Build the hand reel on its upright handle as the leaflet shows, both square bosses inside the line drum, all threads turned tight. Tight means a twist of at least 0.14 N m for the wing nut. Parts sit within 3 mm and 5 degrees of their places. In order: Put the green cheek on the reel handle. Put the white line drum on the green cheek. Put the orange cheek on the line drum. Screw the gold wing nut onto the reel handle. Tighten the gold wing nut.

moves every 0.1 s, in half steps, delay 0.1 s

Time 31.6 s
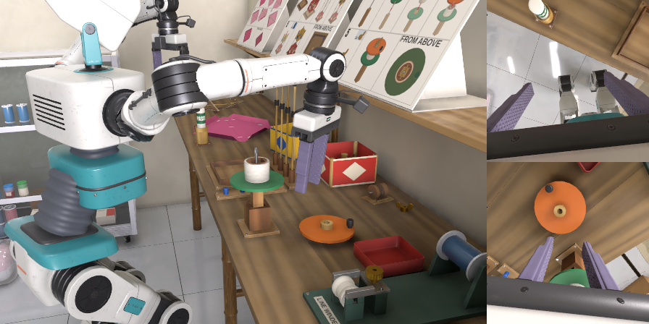C521 R533604477493600504444499417052e470540440 L438573620500600500571500430128e373525651

R538538500492484482500
R520524502496492489500
R506512500
R502502499
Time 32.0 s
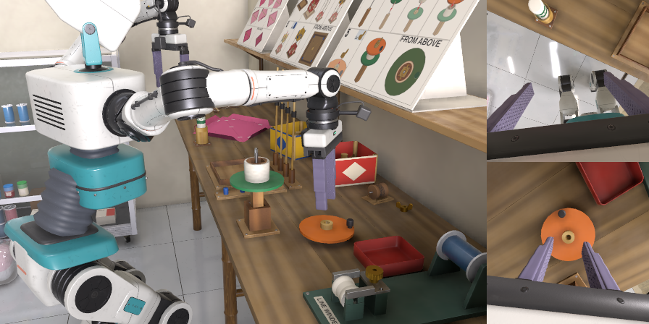C521 R541613477507600496455500411052e472541440 L438573620500600500571500430128e373525651

R500500500500500500500
hold
R500502500
R501512497
R501524497
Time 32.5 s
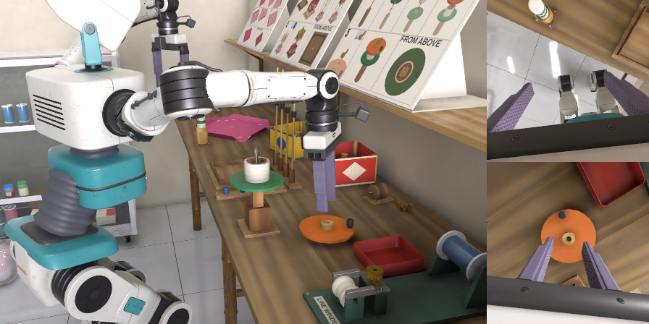C521 R542614477508600496456500410052e472541440 L438573620500600500571500430128e373525651

R503536497
R503542497
R504542499
R504534499500500500460
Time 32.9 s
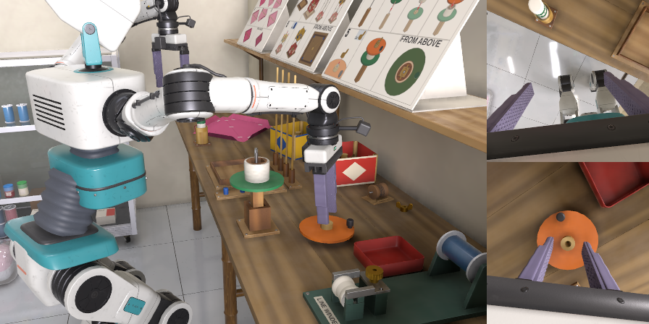C521 R542622476508600496456500410052e473542440 L438573620500600500571500430128e373525651

R502522499500500500460
R500510500500500500460
R500504500500500500460
hold
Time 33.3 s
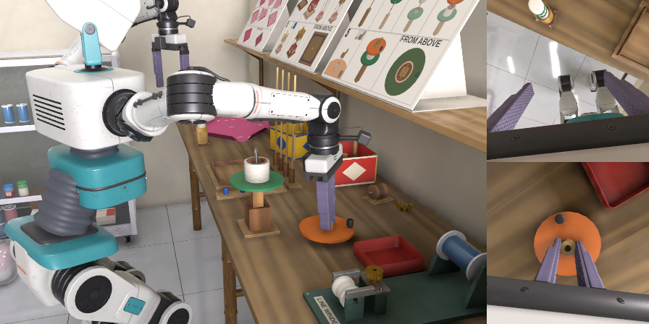C521 R543626476508600496456500410025e474543441 L438573620500600500571500430128e373525651

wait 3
R500494500
R500484500500502500500
R499468498499506498500
R499454496499512498500
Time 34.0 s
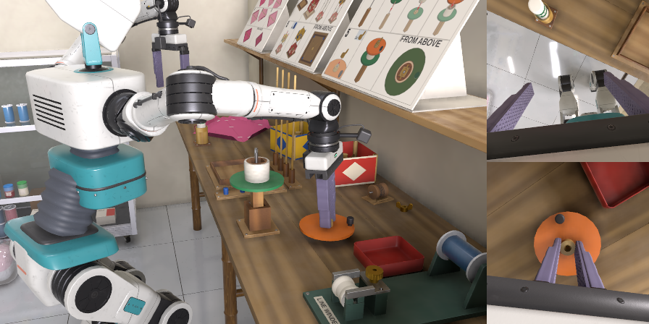C521 R543624476508600496455500411025e474543441 L438573620500600500571500430128e373525651

R495432498500524500500
R492412496501538502500
R484398497501550502500
R475392500500556500500
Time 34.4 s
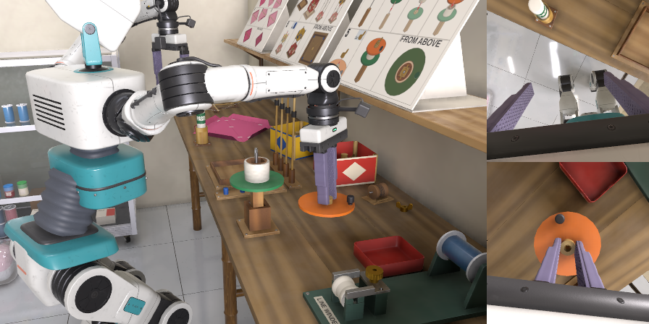C521 R541607475507600494436500423025e472540441 L438573620500600500571500430128e373525651

R463390509500560500500
R450396515500560500500
R435408520500560500500
R422420525503558501500
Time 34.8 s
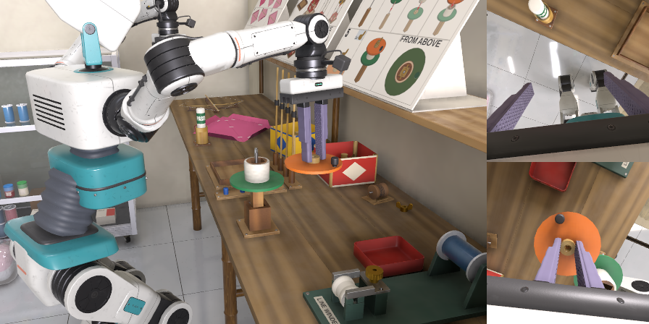C521 R530582478504600491406501465025e465528444 L438573620500600500571500430128e373525651

R409438530503556501500
R404458529501552502500
R412482526501544502500e451490494
R426500519503536501500e465508485
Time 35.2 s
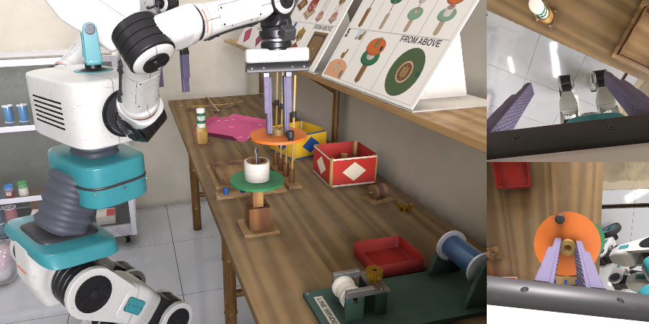C521 R512572483501600490400501499025e455521445 L438573620500600500571500430128e373525651

R453512510503522501500e480514486
R475514507501512502500e496514489
R491510503
hold
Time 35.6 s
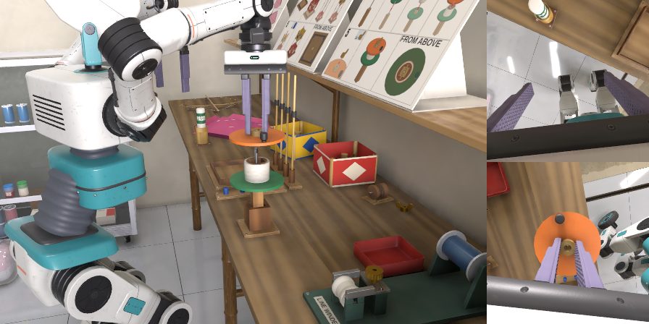C521 R503574486500600491401501515025e450523442 L438573620500600500571500430128e373525651

hold
hold
R502506499503500501500
R502512499
R500518500501498502500
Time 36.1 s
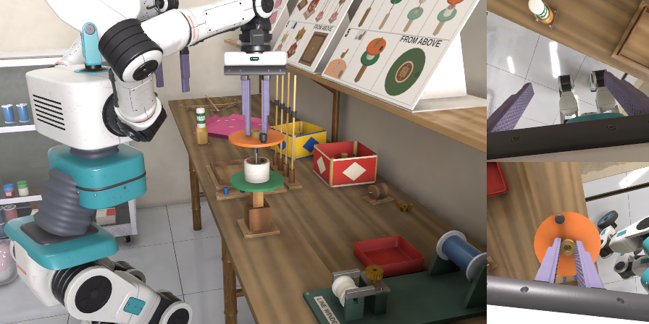C521 R503574486499600492401500515025e450524442 L438573620500600500571500430128e373525651

R500524500
R501530502
R500536500
R500532500
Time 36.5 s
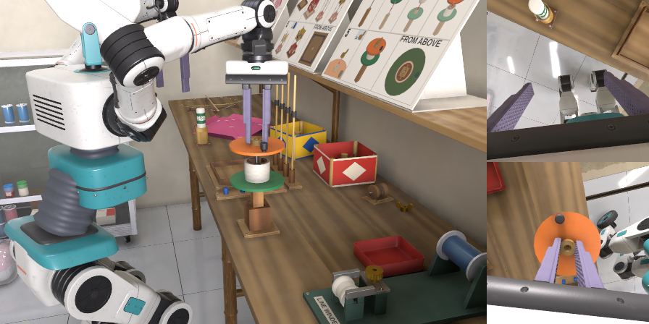C521 R503580486498600492401499514025e451526441 L438573620500600500571500430128e373525651

R500526500
R500520500
R500518500502500499518
R500510500
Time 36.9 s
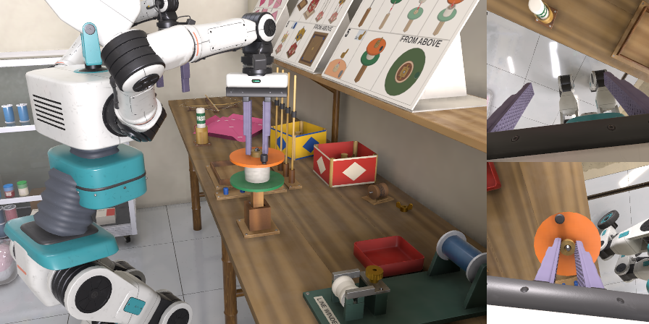C521 R503586486498600492401499514025e451528439 L438573620500600500571500430128e373525651

hold
hold
hold
hold
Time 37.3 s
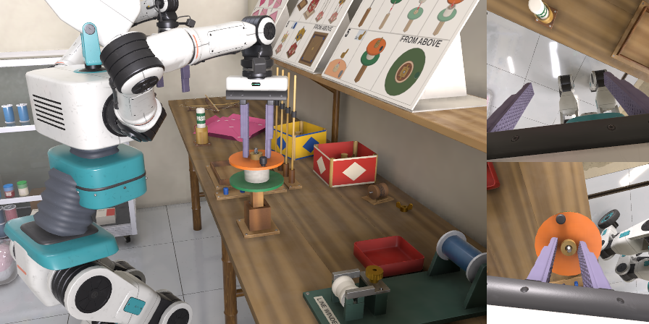C521 R503587486498600493401499514043e451528439 L438573620500600500571500430128e373525651

hold
R500500500
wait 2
R501490502
R504478505500502500500
R512466515504504499500
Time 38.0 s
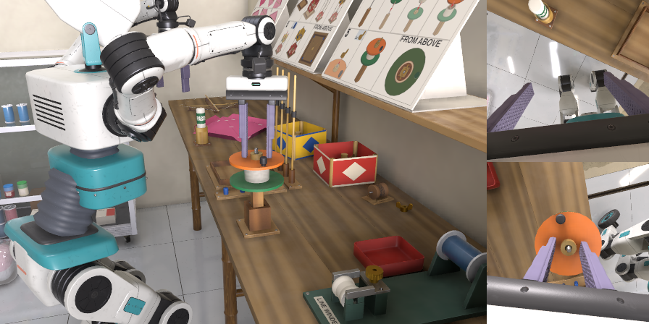C521 R503586486498600493401499514043e451528439 L438573619500600500571500430128e373525651

R522458526510508499500
R542464541518514498500
R561480553527518493517
R578512553535522490500e530520496
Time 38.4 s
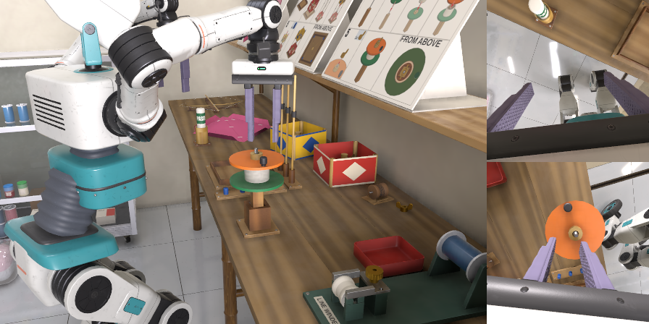C521 R509578492499600500402499520043e455526441 L438573620500600500571500430128e373525651

R588540546538524489500
R591564532538522487500
R591580519536520483500
R589586507534518482500
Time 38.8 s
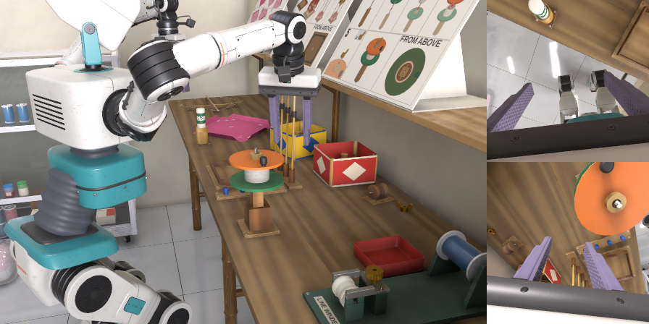C521 R527586501509596526407499536060e462533439 L438573620500600500571500430128e373525651

R590588498530516483500
R593588493528516484500
R595586488528514482500
R600578484528514482500
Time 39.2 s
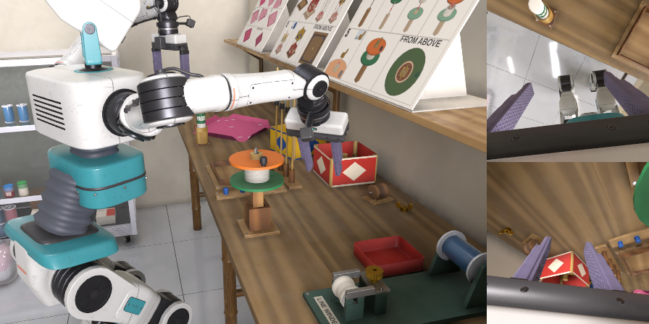C521 R547605502524586546412499547060e464545435 L438573620500600500571500430128e372525651

R607568480526514483500
R614554480521512482500
R615538483519512483500
R604516489516510486500
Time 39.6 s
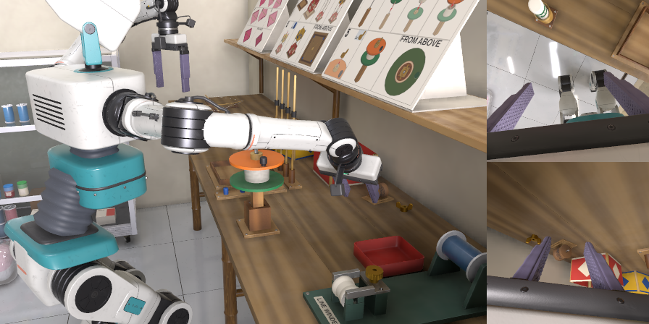C521 R570619498538571559417499555060e474557437 L438573619500600500571500430128e372525651

R589500494512508487500
R561494500507506491500
R535494505504504494500
R516496503
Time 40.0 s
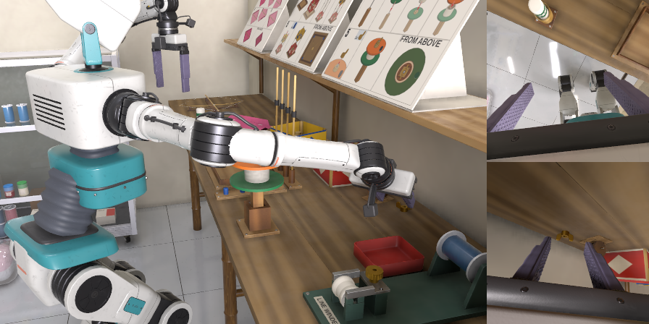C521 R589621496547562563420500560060e484564443 L438573620500600500571500430128e372525651

hold
hold
hold
R505508507
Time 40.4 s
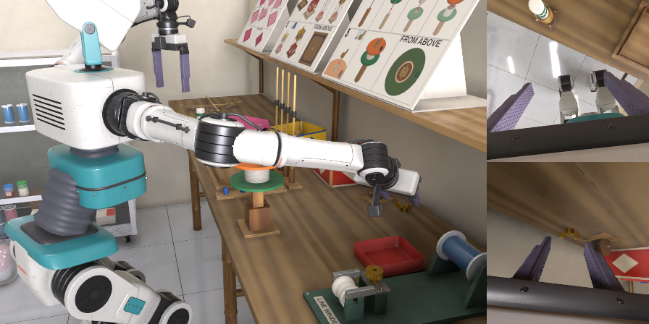C521 R591620497548561563420501560060e485565444 L438573620500600500571500430128e373525651

R510518516
R517526524
R520528527500502500500
R518528528
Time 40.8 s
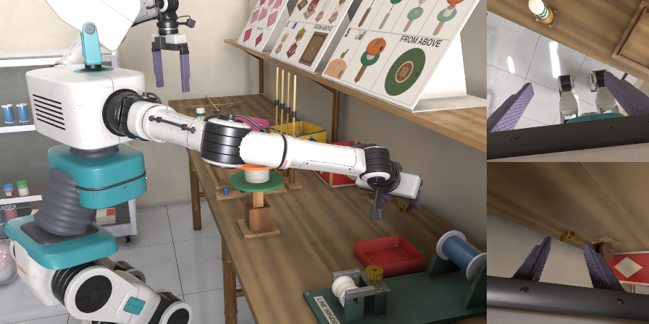C521 R594624501548561563420501560060e488566446 L438573620500600500571500430128e373525651

R516522522500502500460
R511514513500500500460
R505506507500500500460
R501502502500500500460
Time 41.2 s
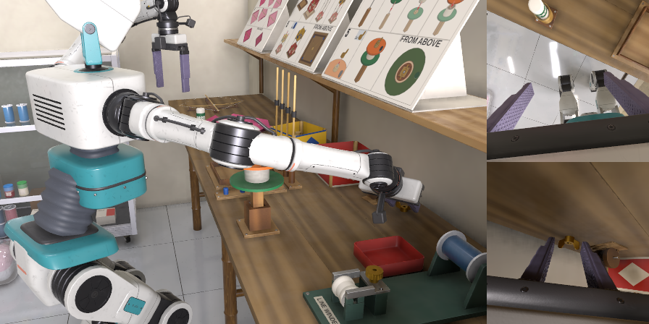C521 R596628505549561563421500561037e492568450 L438573620500600500571500430128e373525651

R501500502500500500474
hold
hold
hold
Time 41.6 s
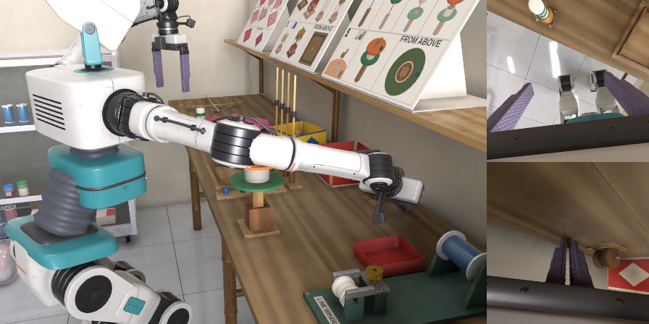C521 R597629505549561563421500561003e492568450 L438573620500600500571500430128e373525651

hold
R500500500500500500540
R500500500500500500540
R500500500500500500540
